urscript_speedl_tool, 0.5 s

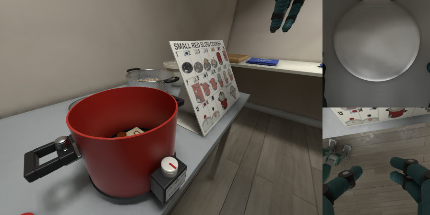R 265 -30 337, 1 100 0, 74 0 67, 40, tips 0 -29 146, 12 28 147, -12 28 147. L -676 189 6, 1 100 1, -80 1 -60, 126, tips 0 82 140, 12 -82 144, -12 -83 144. Base. Head -17 29. Camera 272, 0 48 88, 100 0 0

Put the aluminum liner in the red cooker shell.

speedl(in_tool([0.000, 0.000, 0.000, 0.00, 0.00, 0.00]), a=5) # right
rq_move(174) # right
set_thumb([0.000, 0.000, 0.000]) # right
set_index([0.000, 0.000, 0.000]) # right
set_middle([0.000, 0.000, 0.000]) # right
speedl(in_tool([0.000, 0.000, 0.000, 0.00, 0.00, 0.00]), a=5) # left
rq_move(0) # left
set_thumb([0.000, 0.006, -0.008]) # left
set_index([0.000, 0.021, 0.016]) # left
set_middle([0.000, 0.020, 0.012]) # left
set_base([0.000, 0.000, 0.000])
set_head([0.00, 0.00])
